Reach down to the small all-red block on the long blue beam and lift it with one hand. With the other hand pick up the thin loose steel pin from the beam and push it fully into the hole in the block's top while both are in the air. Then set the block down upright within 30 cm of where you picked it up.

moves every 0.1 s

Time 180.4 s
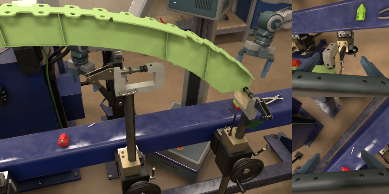C540 R430692498500600500586500450110e472670571 L603666485479595476597523503110e701606523

R500499502500500500460 L501498502500500500460
R500499501500501499460 L500501505502498501460e501516502
R499498499499504498460 L498504509505494503460e500527503
R499498497499507496500 L494510516511489506500e499549505
R498497495498511495500 L490515523516483509460e497563507
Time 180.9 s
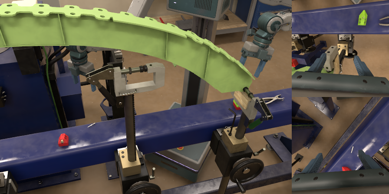C540 R429692497503600499584497445084e471670570 L601669488476595481596526512069e701613524

R498498494498514494470 L485520528520479510470
R497498493498516493500 L481523531522476510500
R497497492498516492500 L476524532523475509500
R497497492498517491500 L473524531523473508500
R497497491497517491500 L469524530523472507500
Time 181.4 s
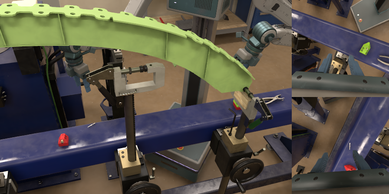C540 R429691493513599495568488428065e467665569 L592679500466594501580528553044e694649529

R497497491497518491500 L467524528523472506500
R497496491497517491500 L465523525522471505500
R497496491497517491500 L463522523522471503500
R497497490498517491500 L462520520521470502500
R496497490498517491500 L461519517521470501500
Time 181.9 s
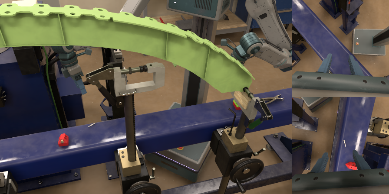C540 R427690489523596488546478414065e462662569 L578689509456589514548510587044e671683541

R496497490498517491500 L460518514521470500500
R496497490498517492500 L459517511521470500500
R496496490497516492500 L458517509521470499500
R496495489497516492500 L457516506521470499500
R497496489497516491500 L456516504521470498500
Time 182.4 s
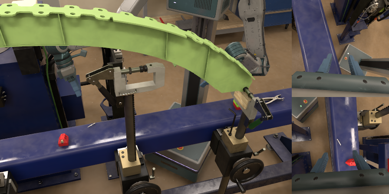C540 R426689484531593478522471407065e459658569 L560696512449584520507480598044e642701554

R497496489498517491500 L455516501522471498500
R496497489498517491500 L454516499522471497500
R495496488498517491500 L452516496522471497500
R495496488498517491500 L450516494522472497500
R495495487497517491500 L448517491523472497500
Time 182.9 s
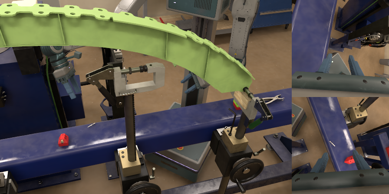C540 R424688478536588468494468406065e456655569 L540704510443578524467451581044e615707563

R496496487497517491500 L446516488524472496500
R496495486497518491500 L445516485524473496500
R495495486498518490500 L442515481525473496500
R494495486498518490500 L441515478525474496500
R494495486497518490500 L440514475526474496500
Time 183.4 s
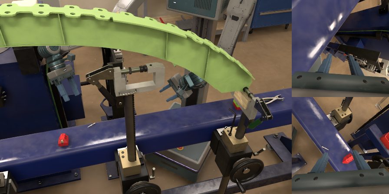C540 R421687472538581456466467412065e454653569 L516711503437572528439431540044e594704562

R494495485497518490500 L440512473525474496500
R494495485497518490500 L442510472525474496500
R494495486497518490500 L444509471525474496500
R494495487497517490500 L446507470525474496500
R495496487498516491500 L449506469525473496500
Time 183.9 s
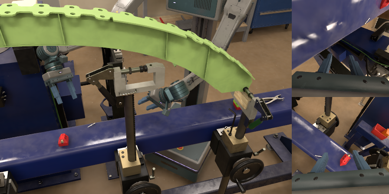C540 R418686466536574443441471425065e453652569 L491715491431565530429430489044e579697551

R495496487498516491500 L452504470525473495500
R495495487498516491500 L455503471524472495500
R495495488498515491500 L457502473524472495500
R495495489498515491500 L459502475523472495500
R495495489498514492500 L461502477523471495500
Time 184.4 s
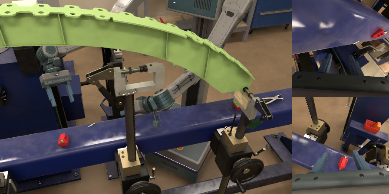C540 R415685460532568434422479441065e453651569 L472718480425561524439448441044e569688540

R495495489497514492500 L462501479522471495500
R495496489497514492500 L462501482522471495500
R495496490498515491500 L462501485522471496500
R495496489498515491500 L461501488522470497500
R494495488498515491500 L459501491522470497500
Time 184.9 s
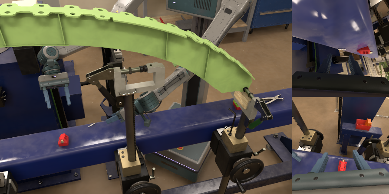C540 R412684455526562426410488459065e453652569 L455719473421560512468477408044e559680535

R493494487497516491500 L456501496521470498500
R492494486497516490500 L453502500520472499500
R493495487497515491500 L457504506516477500500
R494495489497513493500 L464506509510484500500
R497496493498509496500 L477505509505491500500
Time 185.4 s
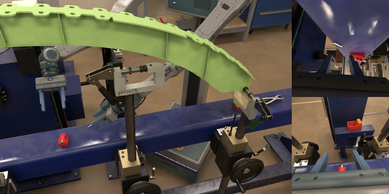C540 R408683449517556419402499479065e454650567 L437721474420560501500501400044e548668533

R500497496499505498500 L489502506502495500500
R502497499
hold
hold
hold
hold
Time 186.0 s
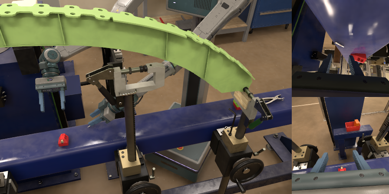C540 R408683448515556418402500482065e454649566 L435722475420560499503502400044e546666533

hold
R503497502 L503496502
R505496503 L504495502
hold
hold
hold
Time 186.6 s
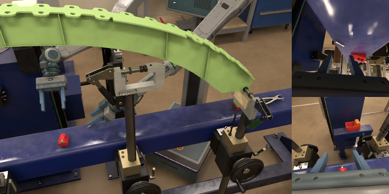C540 R409682449515556418402500482065e455651567 L435721475420560499503502400044e546667534

R502497501
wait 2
R502500502e498496497 L503500501e499499496
R502506502e499502497 L503505501e499505496
R502513502e499509497 L503513501e499512496
R502516501e499512497 L502516501e499515496
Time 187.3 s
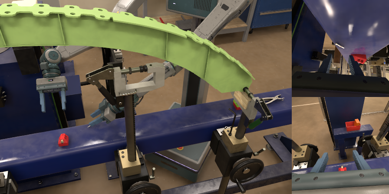C540 R409684449515556418402500482065e455653567 L435723475420560499503502400044e547669534

R502512501e499509497 L502512501e499512496
Le499504496
hold
hold
hold
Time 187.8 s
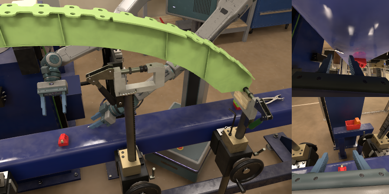C540 R409688449515556418402500482065e455657567 L435727475420560499503502400044e547673534

hold
hold
L500502502
L499506503500501500500
L499507504
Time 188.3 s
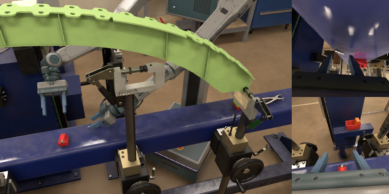C540 R409688449515556418402500482065e455656567 L435728476420560499502502400044e546672533

L501506503
L502505501
L503504501
hold
hold
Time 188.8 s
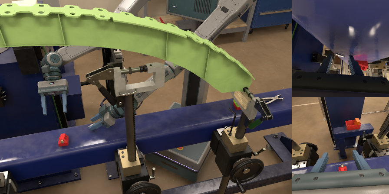C540 R409687449515556418402500482065e455656567 L434730476420559499502501400044e545668530

hold
L503503502
hold
hold
L503501502501500499460
L504499502501500499460
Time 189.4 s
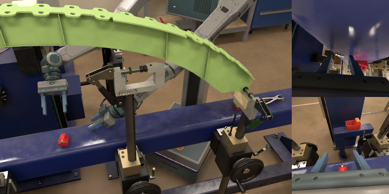C540 R409687449515556418402500482065e455656567 L434730476420559499502501400043e545669531

L504499502501500499460
hold
L503498503501501499469
hold
hold
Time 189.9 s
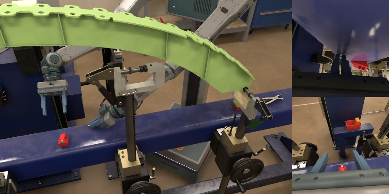C540 R409688449515556418402500482065e455656567 L434730476420560499502501400005e546670531

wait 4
R502498501
hold
hold
L505490496498502501500
L507481491496505501500
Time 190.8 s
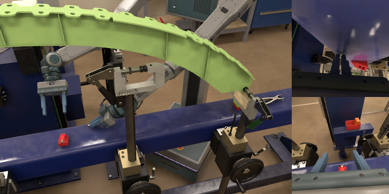C540 R409688449515556418402500482065e455656567 L435729475420560500500500400004e546670531

L508474486490511500500
R503498502 L507472485485516500500
L506473486481520500500
L505474487479522501500
L505476490478523501500
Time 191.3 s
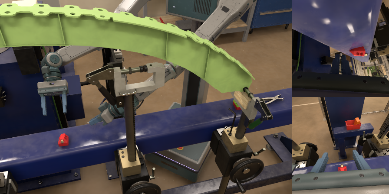C540 R409688449515556418402500482065e455657567 L436719469421561506476477406004e546666526

L505475491477523501500
R502498502 L506473493477522502500
R502498503500499500500 L506472495477522502500
L507470497476521502500
L507470498475521501500
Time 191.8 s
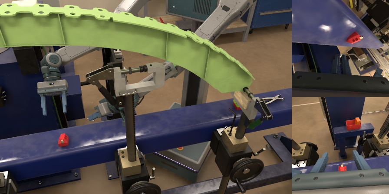C540 R409688449516556419402500481065e455657567 L438710466422562510452451427004e546662523

L507471499475521501500
R502498502 L506472499475521501500
R503499502 L506474499476521501500
R503499502 L506476499476521501500
L506477500476521501500
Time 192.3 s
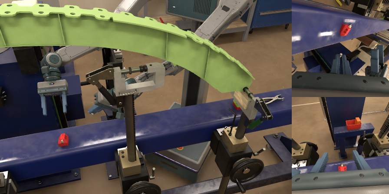C540 R409688449516556419402500481065e455657567 L440699465425565510435430470004e546663524

R502498502 L505478500476521501500
L505479500476521501500
R502498503 L504479500475521501500
L504480500475521500500
L504480500475520500500
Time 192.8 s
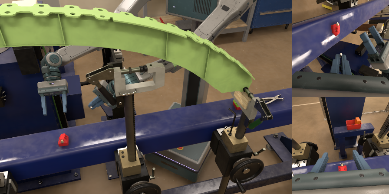C540 R409688450516556419402500481065e455658568 L441691464427568509434427517004e545662524

L504481500477519500500
L503483500479518501500
R503499502 L503486500483515501500
L503490501488511501500
L503494501493506500500
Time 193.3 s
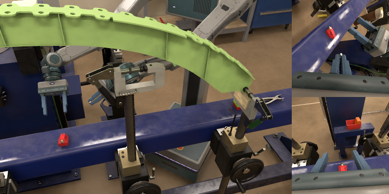C540 R409689450516556419402500481065e455658568 L441685464429570507442435548004e544661524

L502496501
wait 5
L502499501
hold
hold
R502499501 L502501501
R502504501e498500497 L502506501e500505497
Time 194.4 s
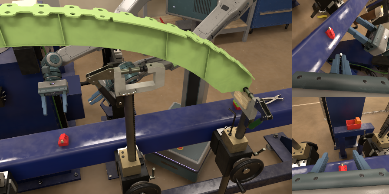C540 R409689450516556419402500481065e455658568 L441685464429570507442436550004e544661525

R502512501e498509497 L502514501e500513497
R502522501e498517497 L502522500e500521497
R502529501e499521497 L502529500e501524497
R502531501e499520497 L501530500e501524497
R502527501e499520497 L502527501e500523497
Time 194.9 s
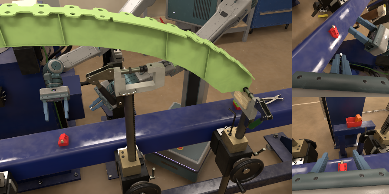C540 R409697450516556419402500481065e455666568 L442694464429570507442436550004e544670525

R502525502e499520497 L502525501e500523497
R502523502e498520497 L502524501e500523497
R502524502e498520497 L502525501e500523497
R502523501e499520497 L502523501e500523497
R502523501e499520497 L502524500e500523497
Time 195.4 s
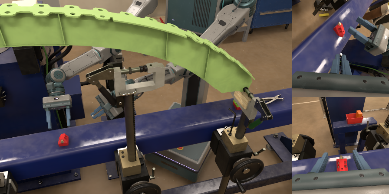C540 R409709450516556419402500481065e455677568 L442706464429570507442436550004e544681525

R502523501e499520497 L502523501e500523497
R502519501e499520497 L502520501e500522497
R502512502e499516497 L502512501e499517496
L501505501
R502500502
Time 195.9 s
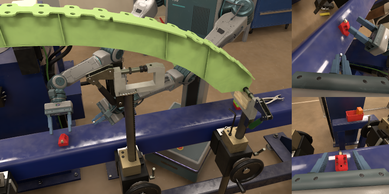C540 R409717450516556419402500481065e455686568 L442714464429570507442436550004e544690524

hold
hold
hold
hold
R502509501
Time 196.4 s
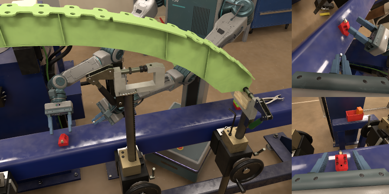C540 R409717450516556419402500481065e455687568 L441714464429570507442436550004e544690524

R503518502
R503524502500501500500
R503522502
R502520502
R502516502
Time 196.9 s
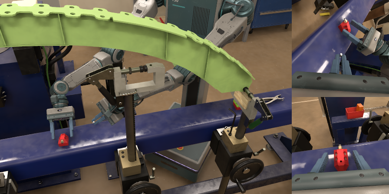C540 R409726450515556418402500481065e455687568 L441714464429570507442436550004e544690524

R502510502
hold
hold
R503498502500500500460
R503498502500500500460
R503498502500500500460
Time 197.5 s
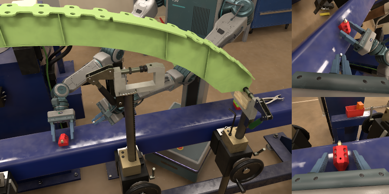C540 R409729450515556418402500482065e455687568 L441714464429570507442436550004e544690524

hold
hold
R502498502500500500460
R502498502500500500490
R502498502500500501490
R502498501500500501490
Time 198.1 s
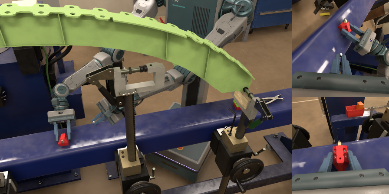C540 R409729450515556418402500482039e455687568 L441714464429570507442436550004e544690524

hold
hold
hold
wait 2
R502489500501499500500 L502495501497504501500
R502480499501498500500 L502491501494508501500
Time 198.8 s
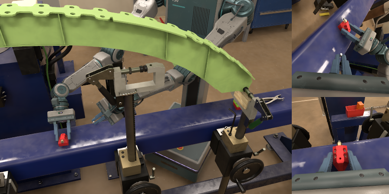C540 R409728450516556419402500481039e455686567 L441713464429570507443437552004e544690524

R504471498502495500500 L502486500491512500500
R506469499503492501500 L503482500488516500500
R511474501503488501500 L503480501486518500500
R514479503504486502500 L502479501485519500500
R518484506503484502500 L502479501485519500500
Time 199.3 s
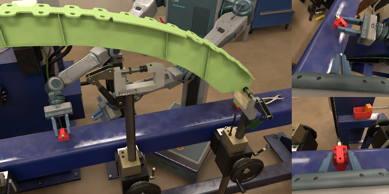C540 R411718449526560424405500467039e452676564 L442707464431572511458448575004e543686522

R521486508503483502500 L502478500485520500500
R524488510502484503500 L502477500485520500500
R525488511502485503500 L503477500485520500500
R526489513502486504500 L503478500485519500500
R526489515501486504500 L503478500485519500500
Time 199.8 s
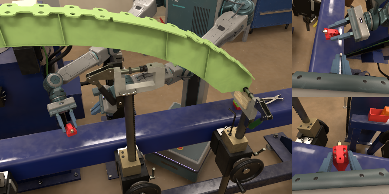C540 R420714452539564433415497447039e453673562 L442698464435574514482467593004e542678519

R528490516502486504500 L503480500486519500500
R529490517502486504500 L503481500486520500500
R530489515502485504500 L503483500485520500500
R529489514502485504500 L503484500485520500500
R528488512502485503500 L503485501485519500500
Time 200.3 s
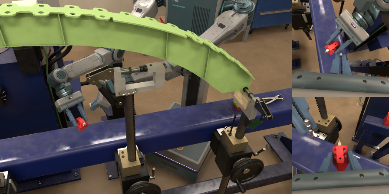C540 R431711458548568444428494431039e456682564 L442691463439578516510487599004e540670516

R527488511502486503500 L502485501485519500500
R526488509502487503500 L502488502486519500500
R526487507502488503500 L502491502486518500500
R524486505502489503500 L502500502489515500500
R522486502502491503500 L502505502492511500500
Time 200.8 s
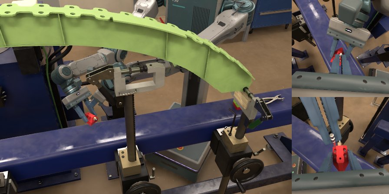C540 R441706461554571455441493419039e460683562 L442689463443581515534506594004e539665515

R515489501501494502500 L502506502
L502504502498503500500
R504497501 L502501501
hold
hold
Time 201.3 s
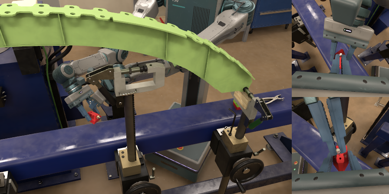C540 R443704461555572458445493417039e461682560 L442691464444582516538508592004e539665515

hold
L501501502500500501500
L500505503
L499507503501500501500
L500506502
L501505501
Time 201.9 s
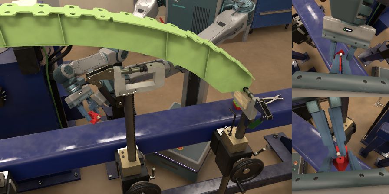C540 R444705461555572458445493417039e461682560 L441693464444581516538508592004e539665515

L502504501500500501500
L502503501
hold
hold
hold
L503499501
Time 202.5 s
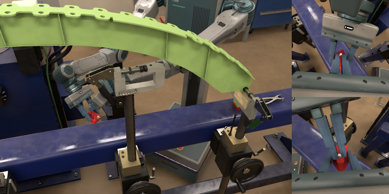C540 R444705461555572458445493417039e461682560 L441694464443581516538508592004e539666515

L503501501500500499500
L503503501
L503503501
L502503501
L502504501
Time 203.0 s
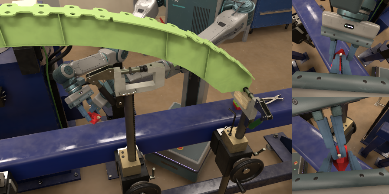C540 R444705461555572458445493417039e461682560 L441696464444581516538507592004e539666515

hold
hold
hold
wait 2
L502503501
L502506501
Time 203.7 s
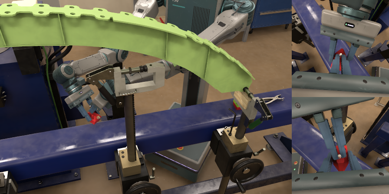C540 R443705461554572458445493417039e461682560 L441697464444581517538507592004e539666515

L502508501
L503509501
hold
L502505501
hold
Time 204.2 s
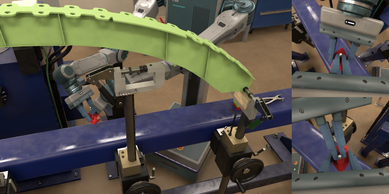C540 R444705461554572458445493417039e461682560 L441698463443581517538508592004e539667515

hold
hold
L502499502
L502496502499500500510
L502495502499500500509
